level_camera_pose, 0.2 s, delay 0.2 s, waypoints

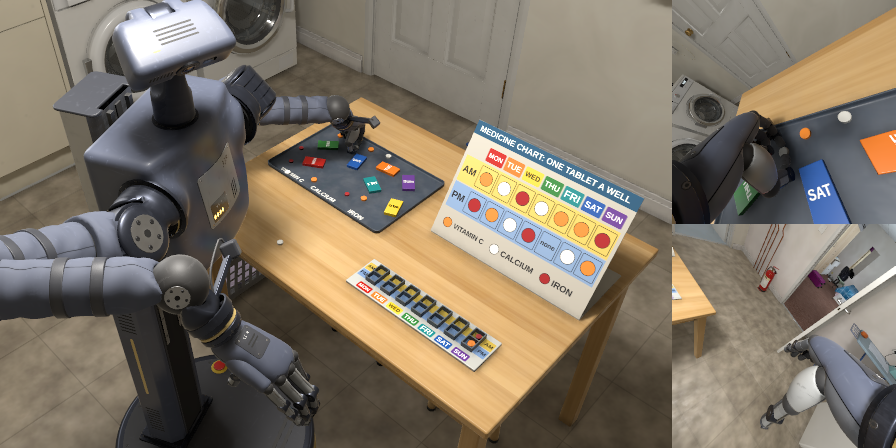R -90 846 594, 0 100 0, 95 0 -33, 96, tips 15 -12 123, 21 106 124, 4 106 125, -13 107 122, -28 104 102. L 54 1236 1698, 0 100 0, -39 0 -92, 4, tips 17 -33 106, 18 -59 108, 7 -44 67, -10 -41 60, -21 -40 54. Base. Camera 1236, 0 67 74, 100 0 0
R478711399500600500595500467096t500500500i500500500m500500500r500500500l500500500 L513809674500600500461500408004t500500500i500500500m500500500r500500500l500500500 B500500500

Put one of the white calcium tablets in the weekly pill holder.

L513807673500600500461500408000t500498499i501504499
